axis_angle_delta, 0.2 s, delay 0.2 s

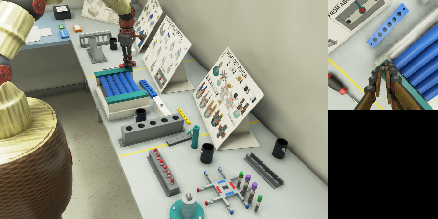R 574 547 124, 1 0 -100, -62 -78 0, 8. Base. Camera 205 -851 886, 31 75 -59, 93 -36 3

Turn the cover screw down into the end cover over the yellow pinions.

position: 0.6 0.3 0.1; rotation: 0.01 0.00 -1.00 57.2; gripper: 0.5
base: 0.0 0.0 0.0
